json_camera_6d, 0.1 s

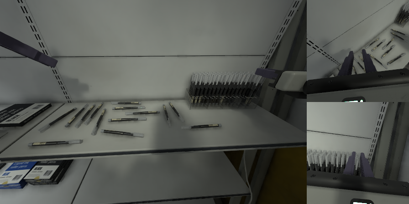R 423 -116 392, 15 -43 89, 99 6 -13, 17. L -318 -123 309, 39 25 89, 86 26 -45, 30. Base. Head 13 31. Camera 1367, 0 -86 -51
{"right": {"position": [0.423, -0.116, 0.392], "rotation": [0.000, -0.900, -0.436, 0.989, 0.065, -0.135], "gripper": 0.017}, "left": {"position": [-0.318, -0.123, 0.309], "rotation": [0.345, -0.932, 0.112, 0.856, 0.263, -0.445], "gripper": 0.030}, "base": [0.000, 0.000, 0.000], "head": [0.230, 0.540]}

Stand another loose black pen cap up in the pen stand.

{"right": {"position": [0.421, -0.111, 0.382], "rotation": [0.000, -0.900, -0.436, 0.989, 0.065, -0.135], "gripper": 0.017}, "left": {"position": [-0.318, -0.123, 0.309], "rotation": [0.345, -0.932, 0.112, 0.856, 0.263, -0.445], "gripper": 0.030}, "base": [0.000, 0.000, 0.000], "head": [0.229, 0.540]}
